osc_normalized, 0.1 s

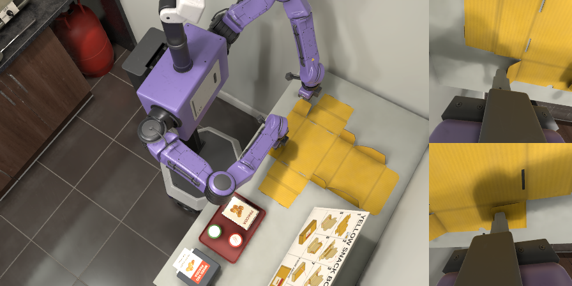R 411 52 23, 5 13 -99, -11 -98 -14, 0. L 437 276 66, 4 6 -100, -11 -99 -6, 0. Base. Camera 607 -582 1531, -26 31 -91, 86 50 -8

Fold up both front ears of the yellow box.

[0.000, 0.000, 0.000, 0.000, 0.000, 0.000, 1.00, -0.013, -0.091, -0.002, -0.067, 0.008, -0.013, 0.99, 0.000, 0.000, 0.000]
